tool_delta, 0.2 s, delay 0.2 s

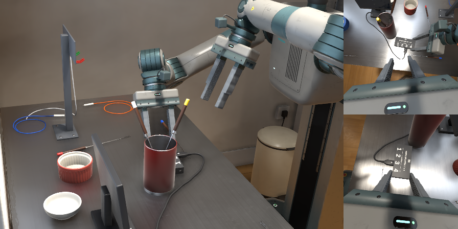R 3 632 1109, 16 84 -53, -96 0 -29, 61. L 138 468 1094, -35 91 -23, -58 -2 81, 50. Camera 650, 2 43 90, 100 -5 0

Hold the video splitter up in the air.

R500499497500499500515 L500500500500500500500
